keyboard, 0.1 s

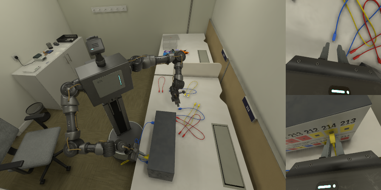R -77 991 355, 71 69 -14, -19 0 -98, 15. L 259 1043 873, 25 97 2, 6 0 -100, 26. Base. Camera 1127, -6 71 70, 100 9 0

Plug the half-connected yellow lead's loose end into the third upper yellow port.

R> d5 r1 s1 x15
